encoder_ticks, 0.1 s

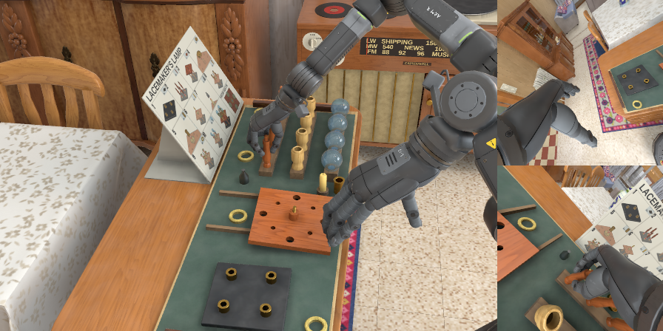R joints -54 120 20 98 67 -21 54, 497 -417 85, 0 0 -100, 100 0 0, 14, tips 15 31 124, 23 59 125, 6 61 124, -10 40 64, -21 39 57. L joints 115 59 -67 117 90 -104 57, 380 244 432, 0 0 -100, -100 0 0, 96, tips 15 12 123, 21 -106 124, 4 -106 125, -13 -107 122, -28 -104 102. Torso joints 367. Base. Camera 545 818 994, 0 -79 -61, -100 4 -6
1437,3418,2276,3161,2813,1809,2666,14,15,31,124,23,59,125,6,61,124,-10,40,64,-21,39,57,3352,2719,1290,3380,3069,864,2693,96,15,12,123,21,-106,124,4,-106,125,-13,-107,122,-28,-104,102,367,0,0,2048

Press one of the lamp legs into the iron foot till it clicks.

1449,3419,2270,3165,2825,1806,2656,0,16,43,121,22,51,123,6,55,122,-10,40,61,-20,40,54,3352,2719,1290,3380,3069,864,2693,96,15,12,123,21,-106,124,4,-106,125,-13,-107,122,-28,-104,102,367,0,0,2048
